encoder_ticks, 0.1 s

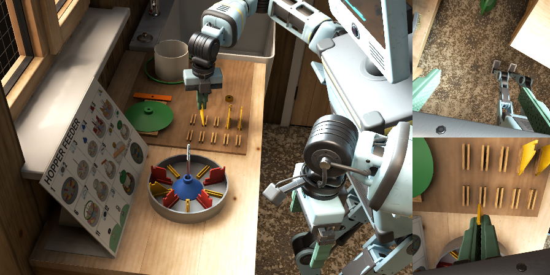R joints 130 61 -114 114 96 -80 -40, 440 -311 151, 0 0 -100, -100 -2 0, 3. L joints 17 126 25 110 131 -94 31, 359 376 397, 0 0 -100, 0 -100 0, 110. Torso joints 458. Base. Camera 633 862 1082, -13 -73 -67, -99 15 4
3522,2737,756,3345,3143,1135,1592,3,2237,3486,2338,3295,3539,975,2400,110,458,0,0,2048

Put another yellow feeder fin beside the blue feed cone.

3491,2615,779,3253,3169,1157,1504,0,2238,3486,2338,3295,3539,975,2399,110,459,0,0,2048
